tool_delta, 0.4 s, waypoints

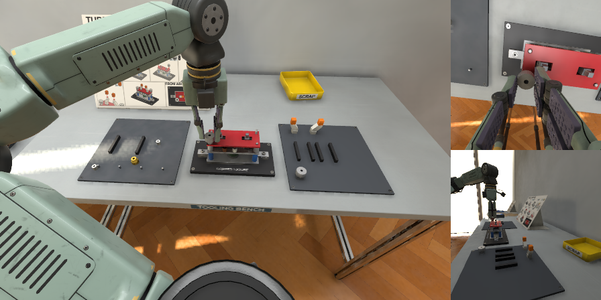R -40 345 382, 0 100 0, 100 0 9, 24. Base. Camera 1319, 0 73 68, 100 0 0

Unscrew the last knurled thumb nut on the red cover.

R501500499501500393491 B500500500
